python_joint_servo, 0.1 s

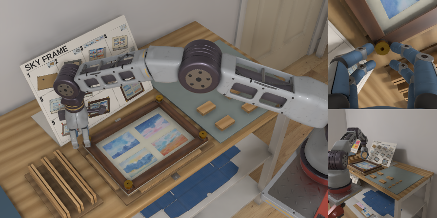R joints -32 67 45 0 68 -110, 939 406 862, 0 0 -100, -79 61 0, 28, tips 18 -22 146, 18 22 147, -18 21 146, -18 -21 146. Torso joints 403. Base. Camera 155 914 1919, 45 -53 -72, -76 -65 0
arm.servo_j([-0.555, 1.162, 0.786, 0.002, 1.188, -1.925])
arm.gripper.move(0.028)
arm.move_thumb(0.018, -0.022, 0.146)
arm.move_index(0.018, 0.022, 0.147)
arm.move_middle(-0.018, 0.021, 0.146)
arm.move_ring(-0.018, -0.021, 0.146)
torso.move(0.403)
base.move(0.000, 0.000, 0.000)

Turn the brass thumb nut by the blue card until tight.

arm.servo_j([-0.564, 1.142, 0.831, 0.000, 1.165, -2.421])
arm.gripper.move(0.029)
arm.move_thumb(0.018, -0.022, 0.147)
arm.move_index(0.018, 0.023, 0.147)
arm.move_middle(-0.018, 0.022, 0.146)
arm.move_ring(-0.018, -0.022, 0.146)
